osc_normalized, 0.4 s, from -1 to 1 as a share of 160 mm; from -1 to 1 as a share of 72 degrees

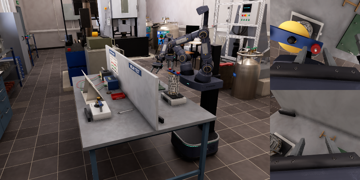R 470 -158 249, 67 47 -57, 57 -82 0, 59. L 372 28 335, 1 0 -100, 26 -97 0, 46. Base. Camera 1308 1755 848, -29 -89 -36, -95 32 -4

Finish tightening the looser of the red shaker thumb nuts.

[0.000, 0.000, 0.000, 0.000, 0.000, 0.000, -0.08, 0.004, 0.073, 0.126, -0.005, 0.005, 0.589, 0.17, 0.000, 0.000, 0.000]
